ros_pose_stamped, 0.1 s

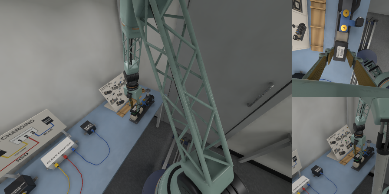R 645 143 168, 0 0 -100, -71 -70 0, 54. Base. Head -14 44. Camera 59 189 857, 70 -18 -69, -25 -97 0
pose: {position: {x: 0.6446, y: 0.1427, z: 0.1683}, orientation: {x: -0.923, y: 0.384, z: 0.001, w: 0.001}}
gripper: {position: 0.0544}
base: {forward: 0.0000, left: 0.0000, turn_left: 0.000}
head: {pan: -0.252, tilt: 0.764}

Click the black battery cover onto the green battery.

pose: {position: {x: 0.6453, y: 0.1424, z: 0.1571}, orientation: {x: -0.923, y: 0.384, z: -0.008, w: -0.003}}
gripper: {position: 0.0449}
base: {forward: 0.0000, left: -0.0001, turn_left: 0.000}
